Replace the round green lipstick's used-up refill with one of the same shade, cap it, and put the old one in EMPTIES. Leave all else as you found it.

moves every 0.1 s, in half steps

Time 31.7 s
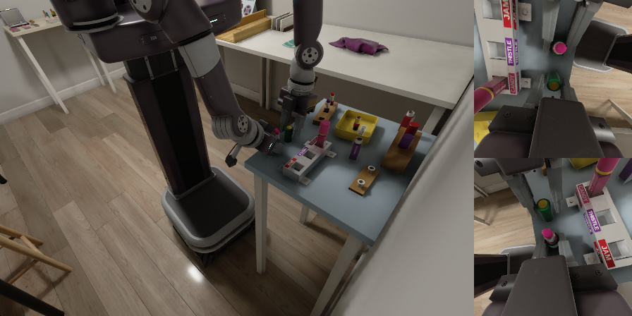C543 R520619382553571547566500425024e462517371 L529617393487599489434500575035e524493415

hold
hold
hold
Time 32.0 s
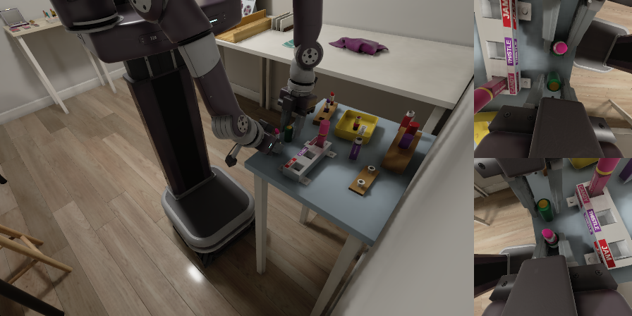C543 R520619382553571547566500425024e462517371 L529617393487599489434500575035e524494415

L498498500500500500465
hold
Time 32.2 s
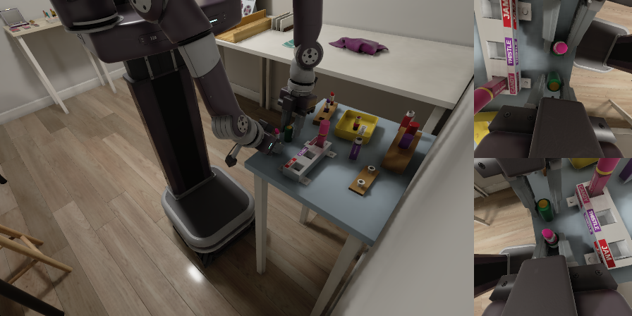C543 R520619382553571547566500425024e462517371 L530617392487599489434500575024e524494415

hold
L498498502
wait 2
